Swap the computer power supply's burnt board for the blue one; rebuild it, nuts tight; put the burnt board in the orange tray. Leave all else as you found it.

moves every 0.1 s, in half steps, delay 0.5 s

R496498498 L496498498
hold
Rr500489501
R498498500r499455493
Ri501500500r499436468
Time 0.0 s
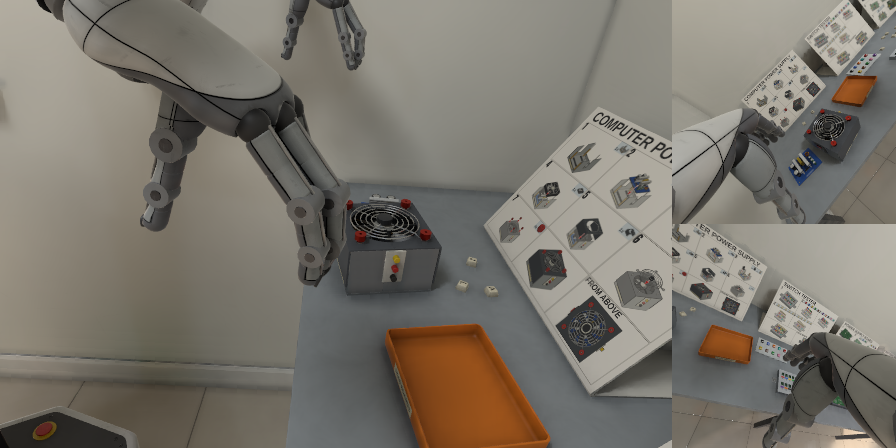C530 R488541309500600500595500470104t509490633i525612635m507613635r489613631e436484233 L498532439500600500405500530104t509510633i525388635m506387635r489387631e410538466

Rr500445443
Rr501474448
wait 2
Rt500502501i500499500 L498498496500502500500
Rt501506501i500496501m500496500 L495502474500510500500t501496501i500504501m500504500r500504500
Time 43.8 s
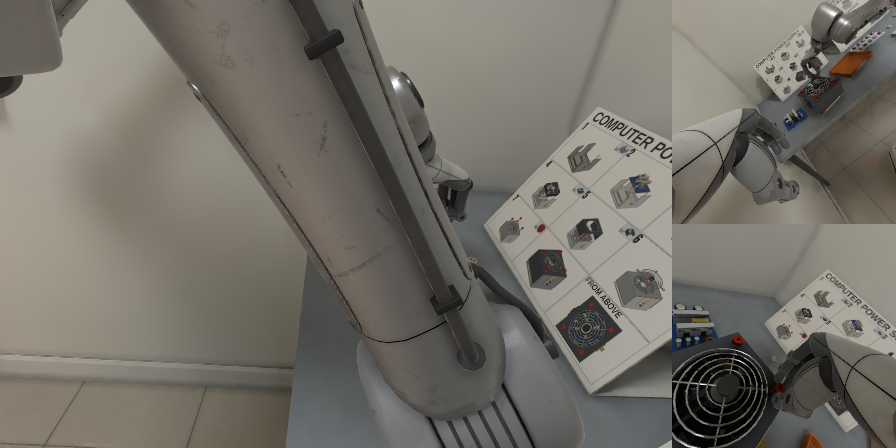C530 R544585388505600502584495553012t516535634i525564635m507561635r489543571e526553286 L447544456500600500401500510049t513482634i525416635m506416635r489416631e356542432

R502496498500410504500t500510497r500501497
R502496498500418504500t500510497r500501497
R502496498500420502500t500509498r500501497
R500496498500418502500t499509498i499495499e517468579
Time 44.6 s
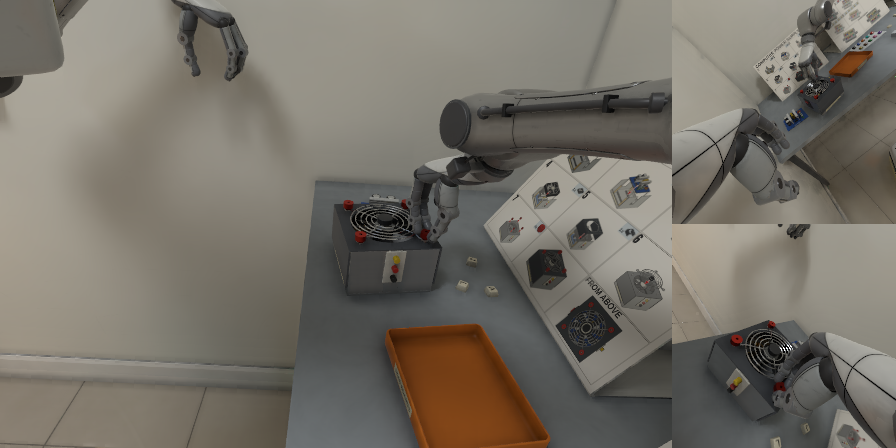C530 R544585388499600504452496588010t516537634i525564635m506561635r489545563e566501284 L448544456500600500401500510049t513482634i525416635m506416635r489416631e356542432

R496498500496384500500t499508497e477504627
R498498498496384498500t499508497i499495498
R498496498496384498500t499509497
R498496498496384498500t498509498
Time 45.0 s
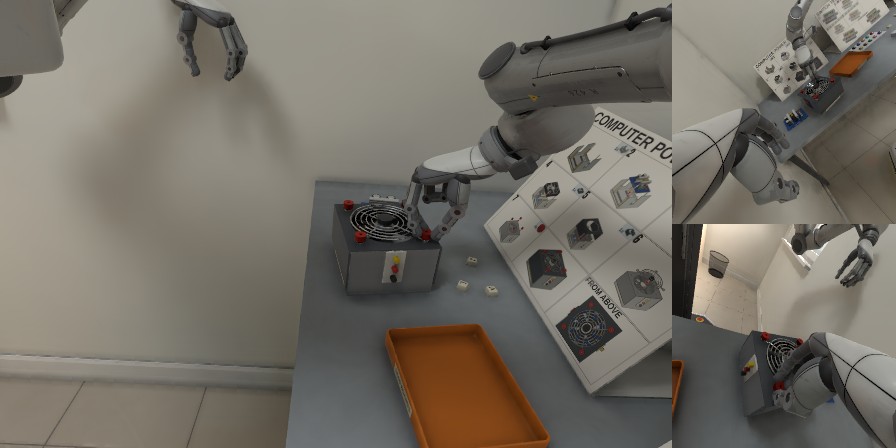C530 R544585388497600503410496543009t516538634i526564635m506561635r489546561e567499300 L448544456500600500401500510049t513482634i525416635m506416635r489416631e356542432

R500496498498390498500t498509498e471492579
R500496498498412498500t498509497
R500496498498438498500t498509497
R500498498498468498500t498509497
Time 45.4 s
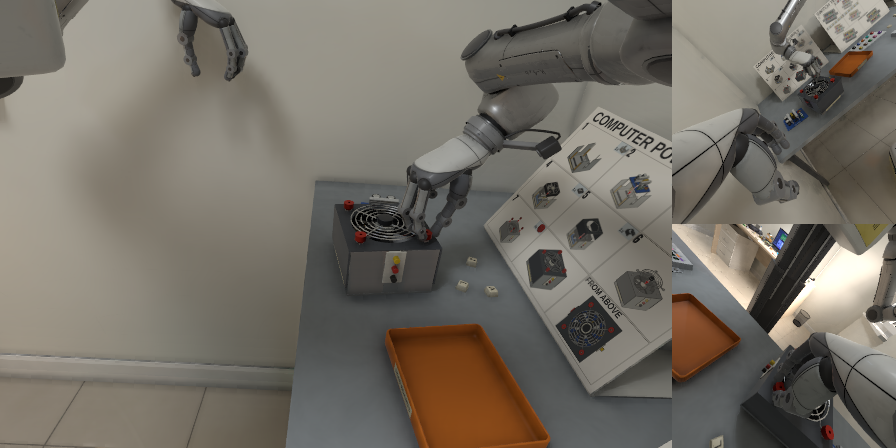C530 R544585388495600500408496462009t516537634i526563635m506560635r489546560e563501322 L448544456500600500401500510049t513482634i525416635m506416635r489416631e356542432

Rt498507498i499496499m501497499
Rt497505499i499497500m501498499
Rt497506498i499496499
R500496498500506498500t498504499i499498499m500498499
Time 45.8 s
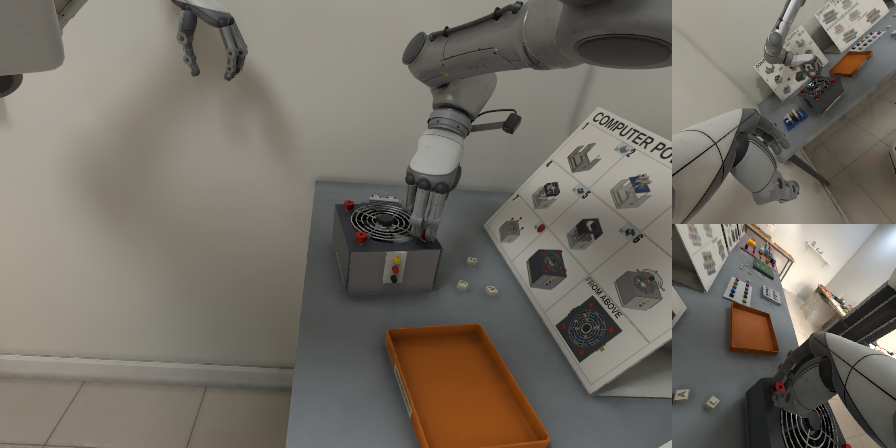C530 R544585388497600496463495407009t516537634i526563635m506560635r489546560e558499337 L447544456500600500401500510049t513482634i525416635m506416635r489416631e356542432

R500494498500522500500t500501500i500499500m499499500
R502492498500546500500t500500499i500500499m499500500
R500492496500578500500t500499500i500501500
R500496496502602500500m500500499e522504447
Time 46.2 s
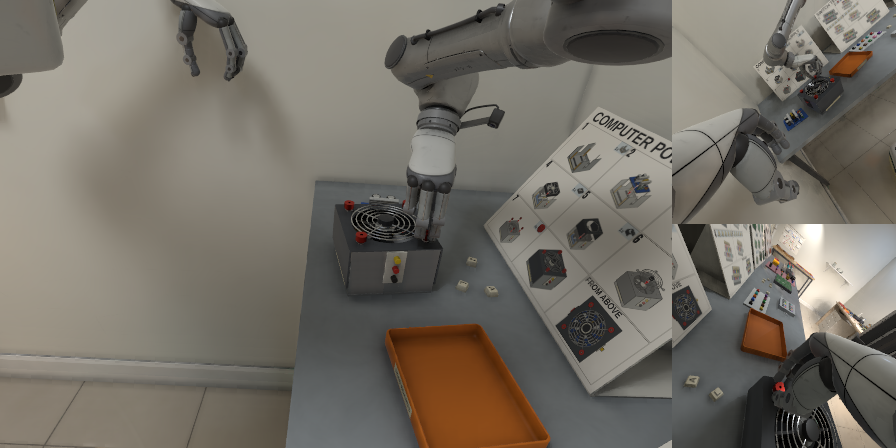C530 R544585388498600495472495404010t516536634i526564635m507561635r489546560e558499338 L447544456500600500401500510049t513482634i525416635m506416635r489416631e356542432

R500498496502614500500t500499500i500502500m500501499
R502498496502616502500t499496500i500504500m500505500
R500498496502616502500e526500401
R500498496502616502500i500502500m500504500r500499502
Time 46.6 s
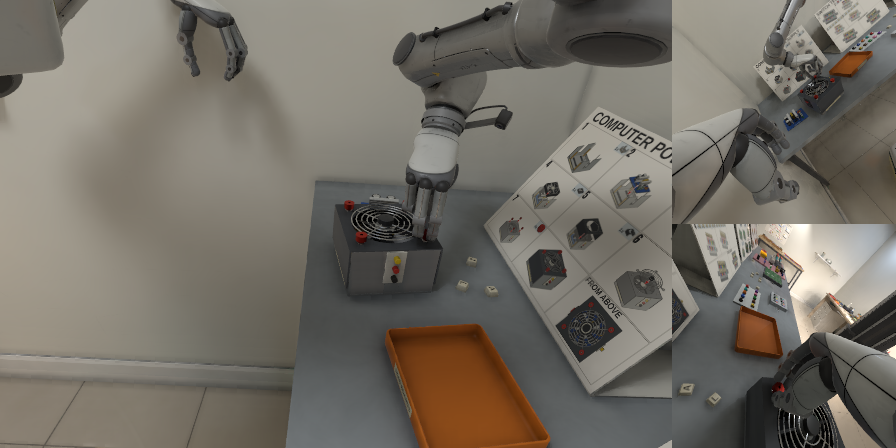C530 R544584388498600495456495410012t516536634i526565636m506562636r489546560e558500337 L447544456500600500401500510049t513482634i525416635m506416635r489416631e356542432

R500498496502616502500i500501500m500505500r500499505
R500498496504612500500i500501500m501504500r500499506e512486392
R498498496504602500500r500499506
R498498496504592500500r500499506
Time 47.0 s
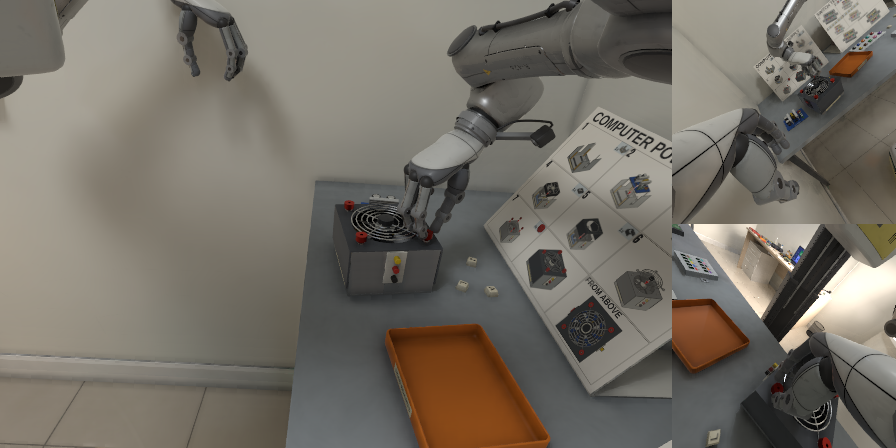C530 R544584388496600498403496475017t516533634i526568635m506564635r489546560e565500317 L448544456500600500401500510049t513482634i525416635m506416635r489416631e356542432

R496498496504584502500r500499505e491516426
R492498498504582502500e471564421
R490498500504582500500e445614416
R492498500504592498500e419646427
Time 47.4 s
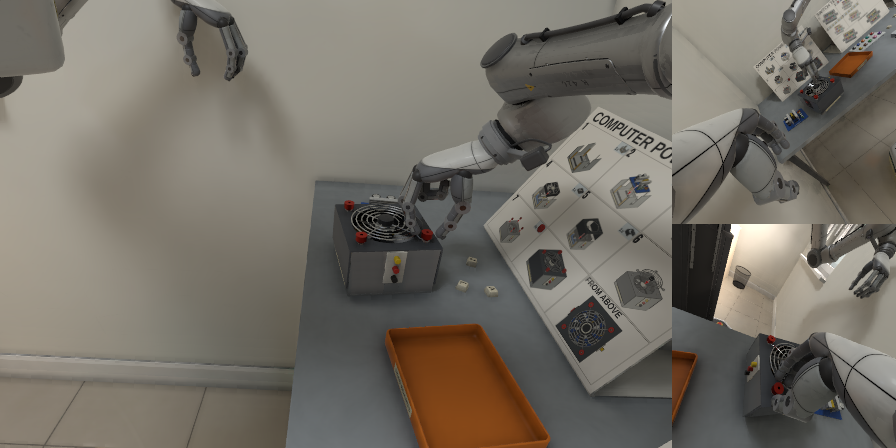C530 R545584388497600500411497545022t515531634i526569635m506569635r489545564e567498300 L448544456500600500401500510049t513482634i525416635m506416635r489416631e356542432

R496500498504606498500
R500498498504616496500
R500498498502618496500
R498498500500618496500
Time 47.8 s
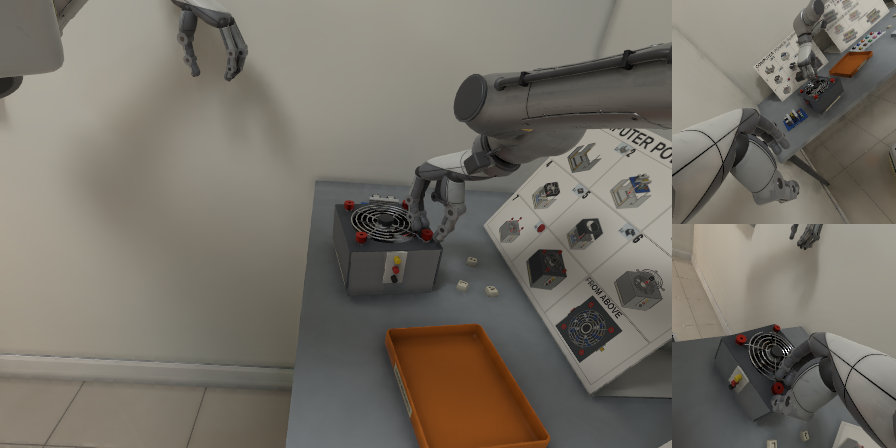C530 R545584387498600502454497589023t515531634i526570635m507570635r489544571e566501284 L448544456500600500401500510049t513482634i525416635m506416635r489416631e356542432

R498500500500618496500e390608586
R498500500500618496500
R496500500498614496500
R492500500496580498500e436536592
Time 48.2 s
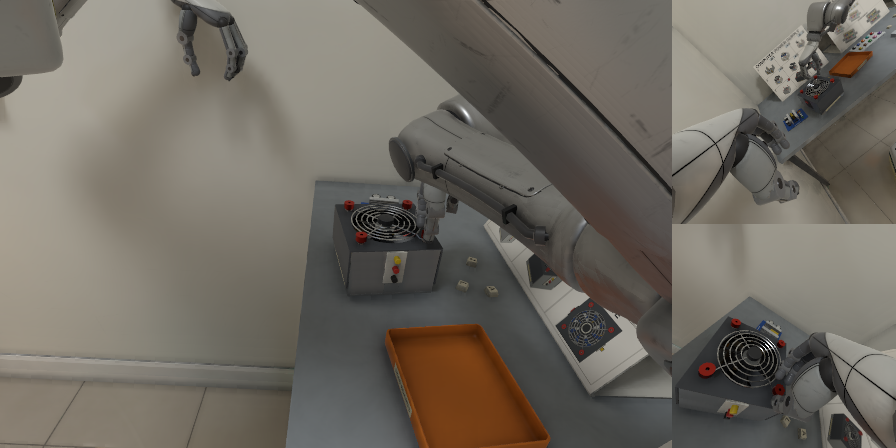C530 R544584388500600504524497597023t515531634i526570635m507570635r489544571e547531273 L448544456500600500401500510049t513482634i525416635m506416635r489416631e356542432

R494498500e476510547
R500498498498508498500e497500516
hold
hold
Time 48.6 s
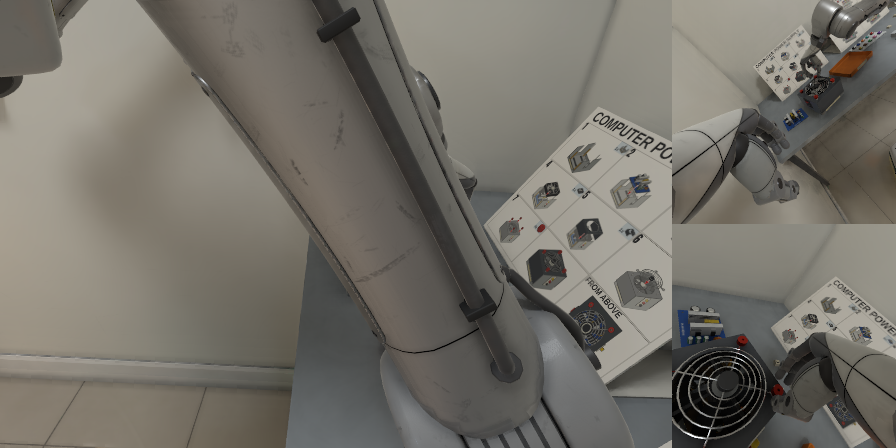C530 R545584387503600503588496546023t515531634i526570635m507570635r489544571e524554287 L448544456500600500401500510049t513482634i525416635m506416635r489416631e357542432

R500502496500498498500m500499500
R500504496500496498500t501504500i500497500m500495500
R500502496500494500500i500496500
R500500496500494500500t501504500m500495500
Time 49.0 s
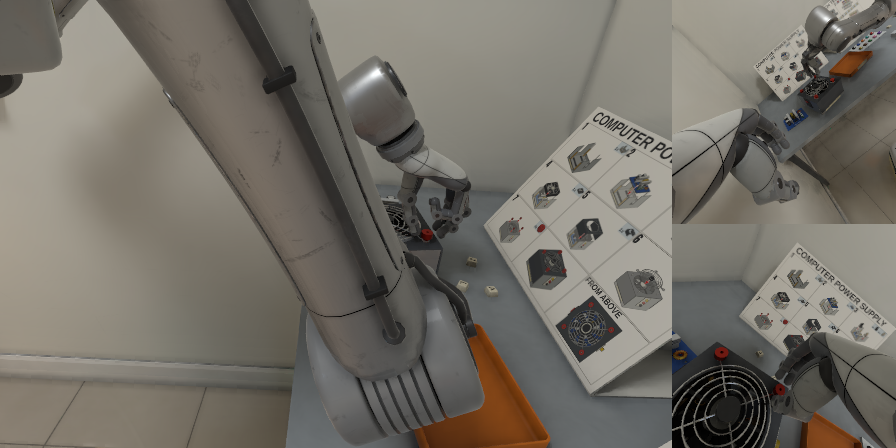C530 R544584388504600501599496513023t515531634i526570635m507570635r489544571e516559299 L447544456500600500401500510049t513482634i525416635m506416635r489416631e356542432

R500500496500490500500t501504500i500496500m500495500
R500498498500484500500t500499500i500496500m500495500
R500498498500464500500i500496500
R502498498500440500500t500502499i499500500m500499499e552470440
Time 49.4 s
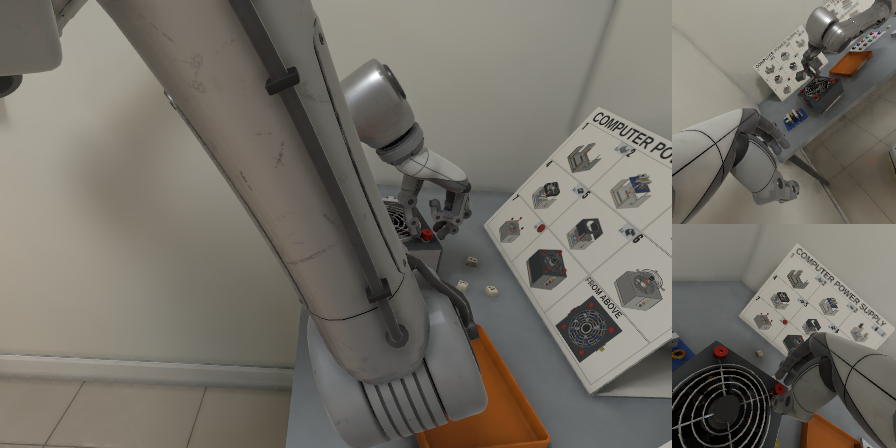C530 R544584387505600501599495514022t515531634i526569635m507569635r489544571e516559298 L447544456500600500401500510049t513482634i525416635m506416635r489416631e356542432

R502498496502416502500t501508498i499499499m499497498r500500499
R500498496502396502500t501512497i499497498m499496497r500500497e596422408
R500498496502386502500t501513497
R500498498502384502500t501511497m500496498r500500497
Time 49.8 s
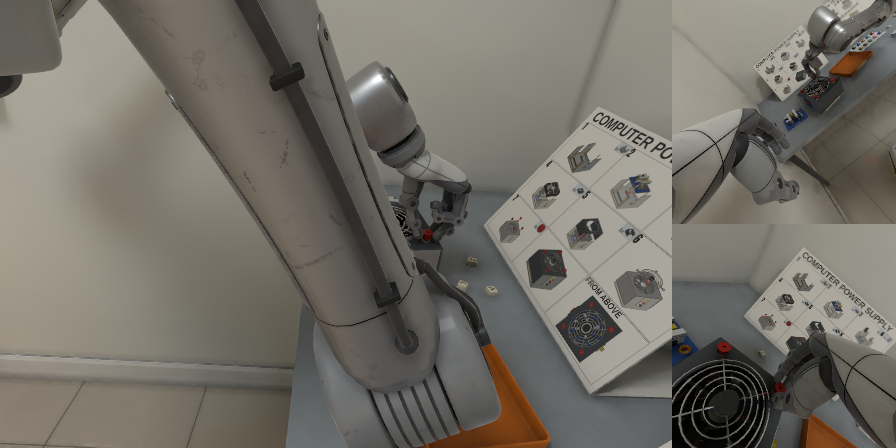C530 R544585387505600501598495521013t516534634i526564635m507563636r489544571e518558296 L447544456500600500401500510049t513482634i525416635m506416635r489416631e356542432

R500496498502384502500t500509498i499496499r500500497
R500496498502386504500t500509498r500500497
R500496498502398504500t500509498m500496499r500500497
R500496498502412504500t500510497r500501497
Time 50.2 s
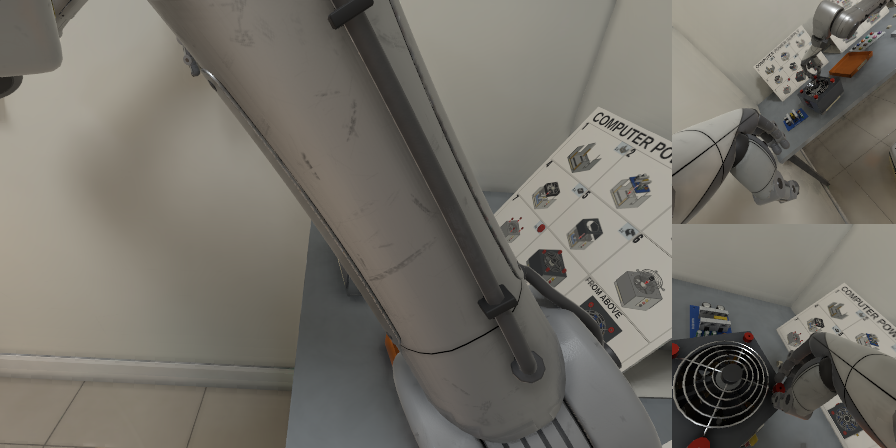C530 R544585387504600502571496570011t516535634i525563635m506561635r489544570e532548281 L447544456500600500401500510049t513482634i525416635m506416635r489416631e356542432

R502498498500418504500t500510497r500501497
R502498498500420502500t500509497r500501497
R500496498500418502500t499508497i500495498
R498496498498410502500t499507498i499493498r500501498
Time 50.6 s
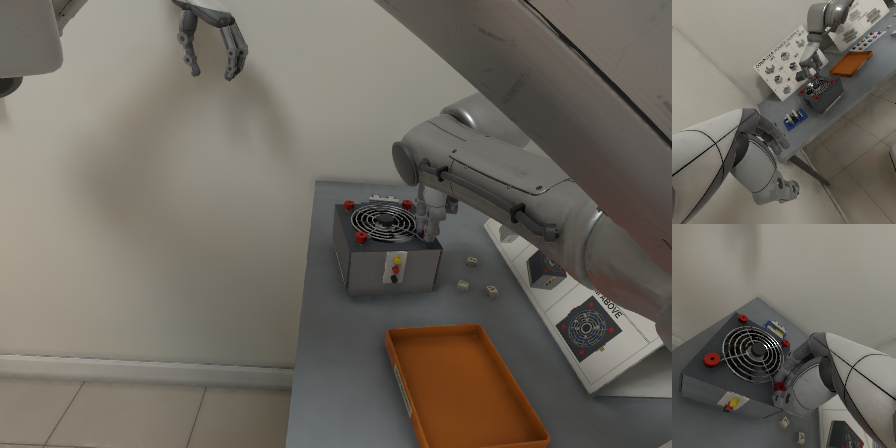C530 R544585387501600503496497600010t516536634i525563635m506561634r489544566e554521274 L448544456500600500401500510049t513482634i525416635m506416635r489416631e356542432

R498496498498398502500t499507498
R498496500498388502500t499507498r500501499
R496496500496384502500t499508498
R496496500496384500500t499508498e475508625
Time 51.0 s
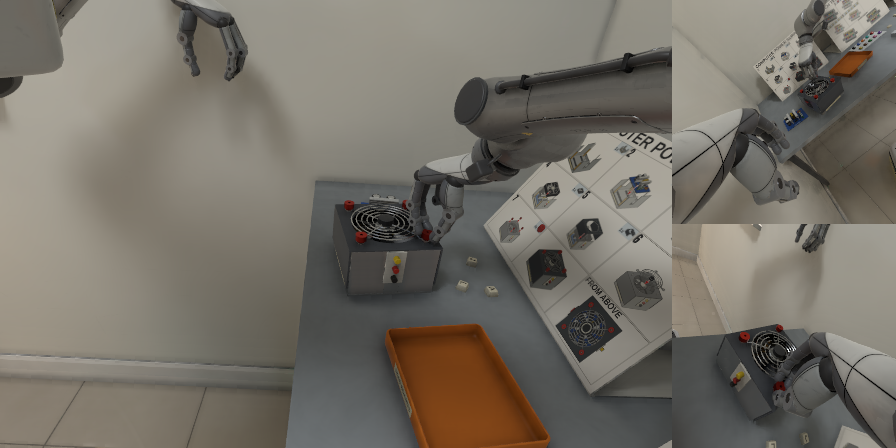C530 R545585387499600504439496579009t516538634i525565635m506561635r489545562e567498288 L447544456500600500401500510049t513482634i525416635m506416635r489416631e356542432

R498498500496384498500t499508497
R498498498498384498500t499509497i499495498e470494609
R498496498498384498500t499509497
R500496498498392498500t498509497
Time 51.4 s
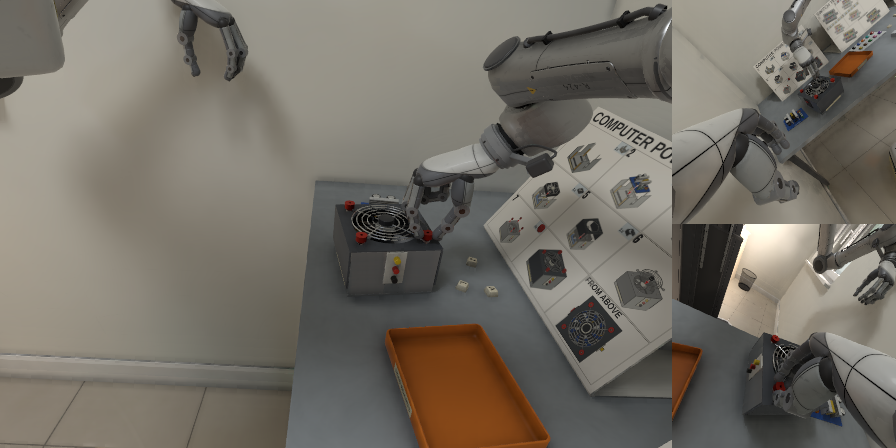C530 R545585387496600503402495521010t516537634i525564635m506561635r489546560e567500305 L448544456500600500401500510049t513482634i525416635m506416635r489416631e356542432

R500496498496414498500t498509498m500497499
R500496498498442498500t498509498
R500498498498472498500t498509498
Rt498507498m500498499
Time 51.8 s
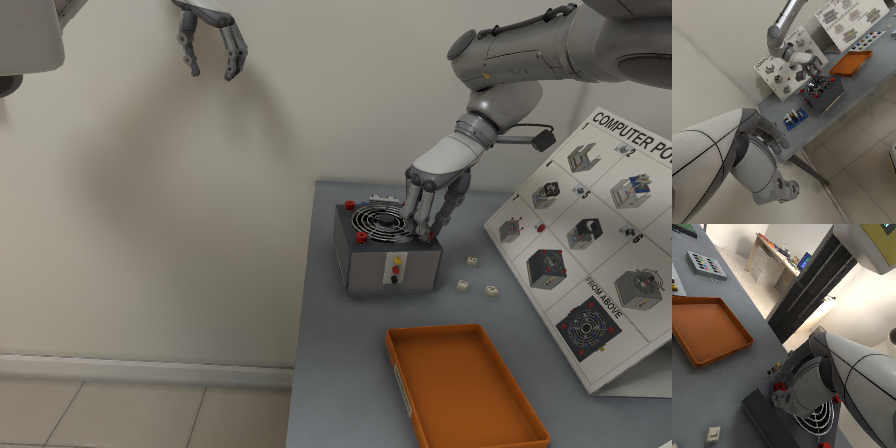C530 R544585387495600499418496442010t516536634i525563635m506561635r489546560e562501327 L447544456500600500401500510049t513482634i525416635m506416635r489416631e356542432

Rt498506498i500496499
Rt498507498
R500496498500506500500t499504499i500498500m500499500
R500492498500522500500t500501500i499500500
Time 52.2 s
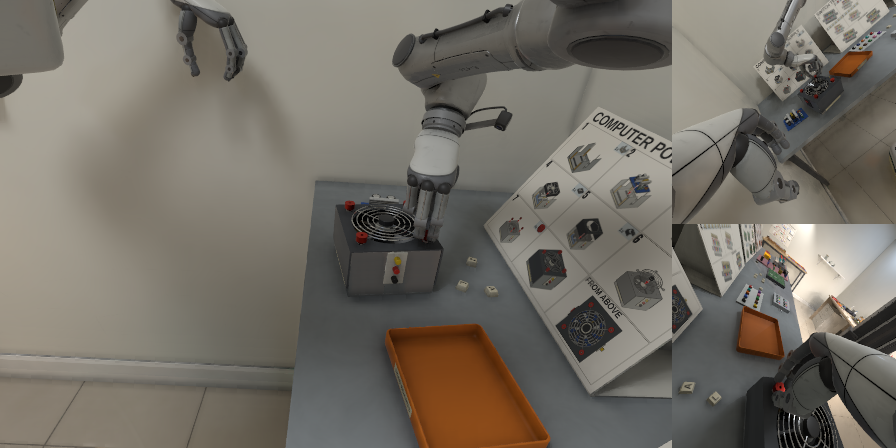C530 R544585387497600496468495406010t516537634i525564635m506561635r489546560e558500337 L447544456500600500401500510049t513482634i525416635m506416635r489416631e356542432

R500492496502548500500t500499500i499500500m500501500e509498486
R500494496502580500500i499501499e515500467
R500496496500604500500t500499499m500501499
R500498496500614500500t500499500i500502500m500501500
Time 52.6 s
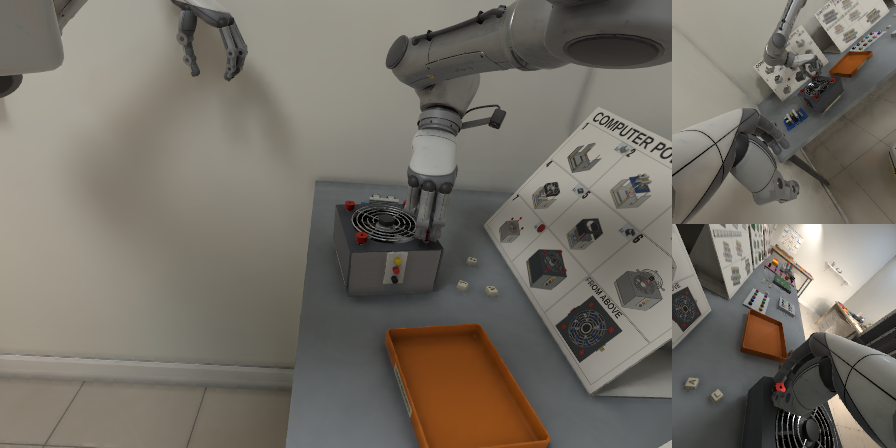C530 R544585387498600495471495404010t516536634i526564635m506561635r489546560e558500338 L447544456500600500401500510049t513482634i525416635m506416635r489416631e356542432

R502500496502616502500t499496500i500505500m500504500e528502413
R502498496502616502500i500503500m500504500
R500496496502618502500m500504500r500500501
R498498496504618500500i501501500m500504500r500498505
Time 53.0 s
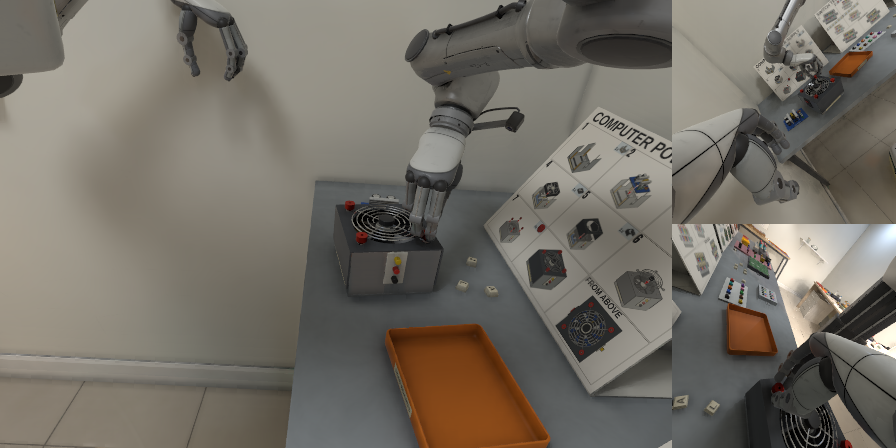C530 R544584387497600496442495419013t516535634i525565635m506563636r489546560e560500333 L447544456500600500401500510049t513482634i525416635m506416635r489416631e356542432

R500498496504612500500i501501501r500497507e512484394
R498498496504600500500r500497507
R498498498504592500500m500501500r500499506
R494498498504586502500r500500504e487524423
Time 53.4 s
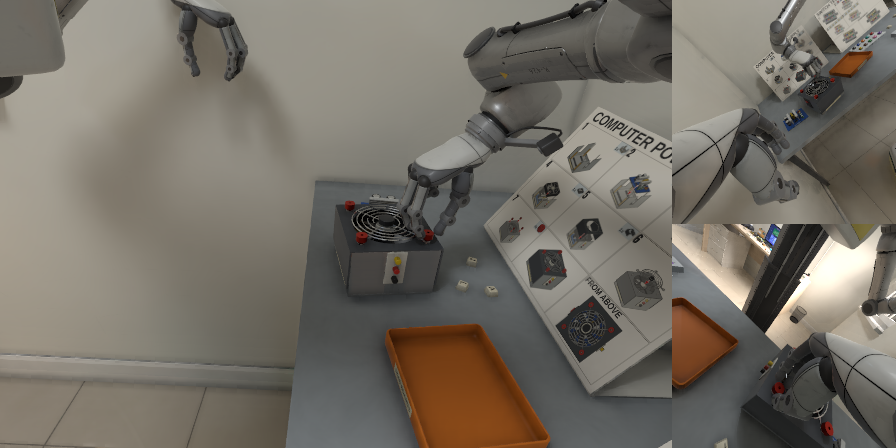C530 R544584387496600498401496488019t515532634i525569635m506566635r489546560e565500316 L448544456500600500401500510049t513482634i525416635m506416635r489416631e356542432

R490498498504582502500e463578416
R492498498504584500500e439622415
R494498498504596498500r500500501e415648429
R496500500504608496500
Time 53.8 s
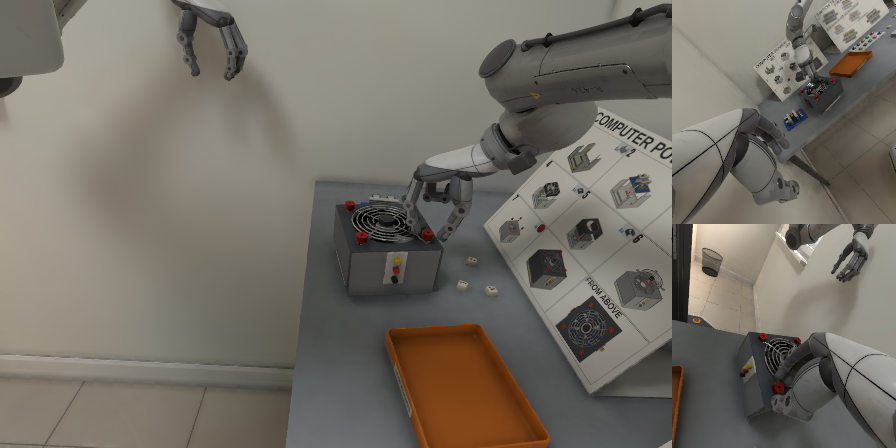C530 R545584387498600501422498562023t515531634i526570635m506569635r489543567e568497295 L448544456500600500401500510049t513482634i525416635m506416635r489416631e356542432

R498498500504616496500
R498498500502618496500
R498500500500618496500
R498500500500618496500e390604590
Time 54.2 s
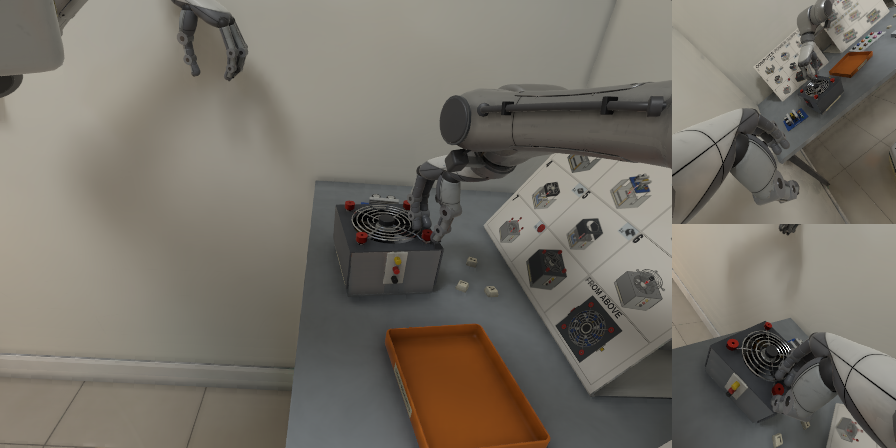C530 R544584387498600502479497598023t515531634i526570636m506570635r489543571e557517275 L448544456500600500401500510049t513482634i525416635m506416635r489416631e356542432

R498500500498618496500
R496498500498608496500
R494498500498570496500e445532582
R494498498498528498500
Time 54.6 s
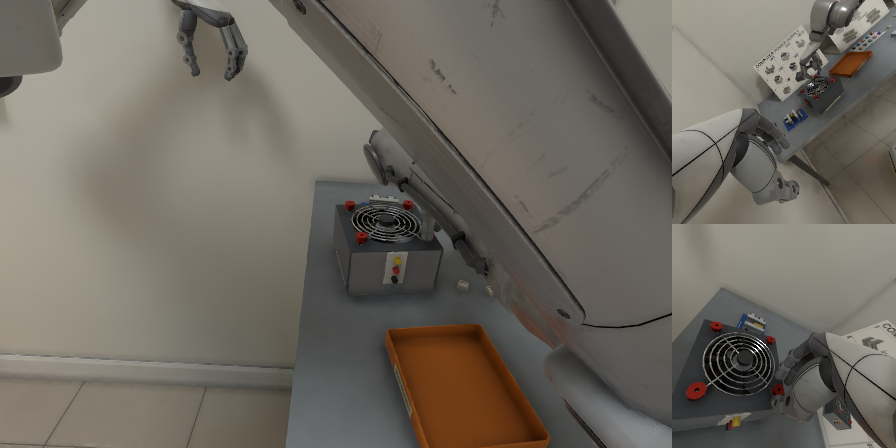C530 R544584387501600504548496588023t515531634i526570636m506570635r489543571e540539275 L448544456500600500401500510049t513482634i525416635m506416635r489416631e356542432

R500498496498506498500
hold
R500500498t500502500i500498500m501498500
R498502500500498500500t501505500i500494500m501495500
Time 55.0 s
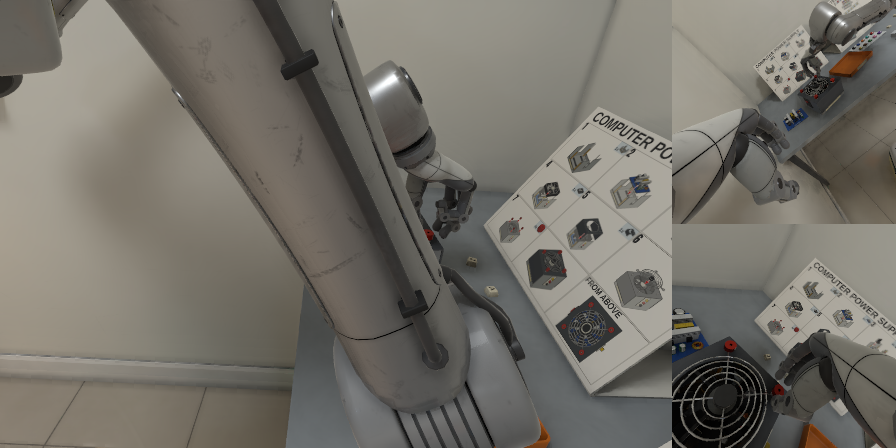C530 R545584387503600502597496525023t515531634i526570636m506570635r489543571e518558294 L448544456500600500401500510049t513482634i525416635m506416635r489416631e357542432

R498504500500496500500
R500504496500494500500t501504500i500494500m500495500
R500502496500494500500t500499500i500496500m500495500
R500500496500490500500t500503499i500498499m499499499r500500499
